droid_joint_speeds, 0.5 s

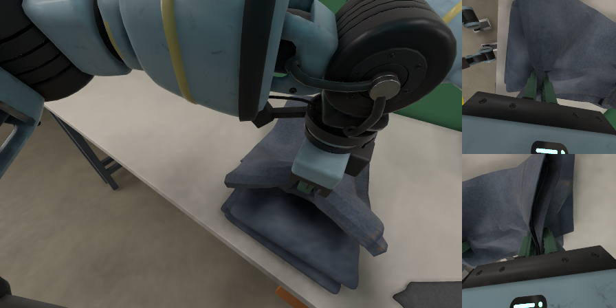R joints 134 11 -88 41 -77 107 -35, 645 -148 971, -17 7 -98, 91 -38 -19, 17. L joints 145 4 -91 99 -78 85 163, 428 -78 971, 17 -6 -98, 91 -38 18, 10. Torso joints 321. Base. Head 10 45. Camera 222 14 1224, 70 12 -71, 17 -98 0

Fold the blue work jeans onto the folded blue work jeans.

[-0.11, 0.03, -0.01, 0.06, -0.01, -0.09, 0.00, 0.91, -0.09, 0.01, -0.09, 0.11, -0.13, -0.11, 0.09, 0.95, 0.000, 0.000, 0.000, 0.000, 0.00, 0.00]
